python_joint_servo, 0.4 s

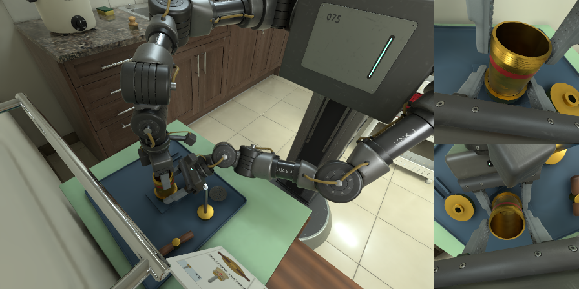R joints 91 16 -105 69 -76 6 162, 615 -183 99, 0 0 -100, 31 95 0, 59. L joints 41 -11 -81 64 26 -48 -137, 616 -183 31, 83 -33 -45, -38 -93 0, 67. Torso joints 670. Base. Camera 767 173 590, -51 -50 -70, -73 68 4
right.servo_j([1.592, 0.281, -1.837, 1.200, -1.334, 0.107, 2.820])
right.gripper.move(0.059)
left.servo_j([0.716, -0.185, -1.418, 1.112, 0.460, -0.833, -2.387])
left.gripper.move(0.067)
torso.move(0.670)
base.move(0.000, 0.000, 0.000)

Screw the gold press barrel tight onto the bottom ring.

right.servo_j([1.617, 0.278, -1.879, 1.216, -1.307, 0.139, 2.834])
right.gripper.move(0.071)
left.servo_j([0.719, -0.183, -1.414, 1.124, 0.462, -0.842, -2.389])
left.gripper.move(0.055)
torso.move(0.666)
